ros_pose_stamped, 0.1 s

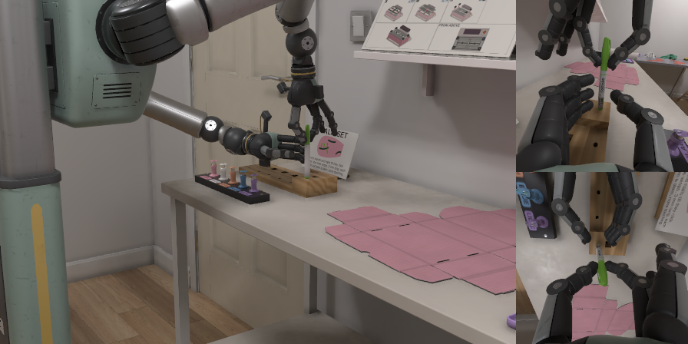R 579 -53 150, 10 1 -100, 98 15 10, 6, tips 0 -13 144, 23 83 143, 0 11 146, -23 78 145. L 574 -10 102, 14 -99 1, -99 -14 0, 24, tips 0 22 145, 23 -20 147, 0 -20 147, -23 -20 147. Base. Camera -445 -1340 448, 55 80 -23, 83 -56 -1
right_pose: {position: {x: 0.5788, y: -0.0525, z: 0.1502}, orientation: {x: 0.652, y: 0.756, z: 0.037, w: 0.033}}
right_gripper: {position: 0.0065}
right_thumb: {thumb_x: 0.0000, thumb_y: -0.0134, thumb_z: 0.1442}
right_index: {index_x: 0.0230, index_y: 0.0827, index_z: 0.1435}
right_middle: {middle_x: 0.0000, middle_y: 0.0108, middle_z: 0.1459}
right_ring: {ring_x: -0.0230, ring_y: 0.0776, ring_z: 0.1449}
left_pose: {position: {x: 0.5740, y: -0.0105, z: 0.1023}, orientation: {x: 0.533, y: -0.462, z: 0.534, w: 0.467}}
left_gripper: {position: 0.0238}
left_thumb: {thumb_x: 0.0000, thumb_y: 0.0217, thumb_z: 0.1446}
left_index: {index_x: 0.0230, index_y: -0.0199, index_z: 0.1466}
left_middle: {middle_x: 0.0000, middle_y: -0.0198, middle_z: 0.1466}
left_ring: {ring_x: -0.0230, ring_y: -0.0201, ring_z: 0.1467}
base: {forward: 0.0000, left: 0.0000, turn_left: 0.000}

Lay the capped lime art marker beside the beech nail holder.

right_pose: {position: {x: 0.5799, y: -0.0528, z: 0.1578}, orientation: {x: 0.641, y: 0.766, z: 0.036, w: 0.032}}
right_gripper: {position: 0.0000}
right_thumb: {thumb_x: 0.0000, thumb_y: -0.0011, thumb_z: 0.1390}
right_index: {index_x: 0.0230, index_y: 0.0824, index_z: 0.1436}
right_middle: {middle_x: 0.0000, middle_y: -0.0073, middle_z: 0.1370}
left_pose: {position: {x: 0.5689, y: 0.0228, z: 0.1208}, orientation: {x: 0.531, y: -0.462, z: 0.534, w: 0.468}}
left_thumb: {thumb_x: 0.0000, thumb_y: 0.0216, thumb_z: 0.1445}
left_index: {index_x: 0.0230, index_y: -0.0200, index_z: 0.1466}
left_ring: {ring_x: -0.0230, ring_y: -0.0206, ring_z: 0.1466}
base: {forward: -0.0001, left: -0.0001, turn_left: 0.000}
